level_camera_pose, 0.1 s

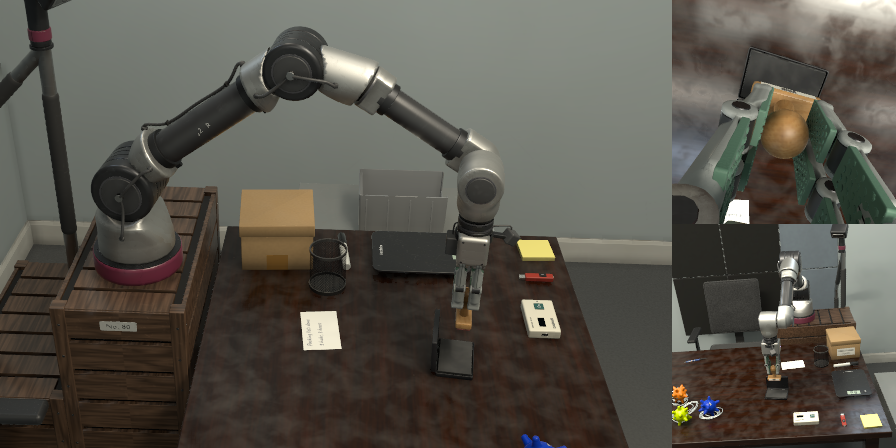R 273 1021 1434, -1 100 0, -15 0 -99, 28. Camera 1184, 1 52 85, 100 -3 0
R568755609499600500485500401028

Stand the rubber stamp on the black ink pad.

R568756609499600500485500401020
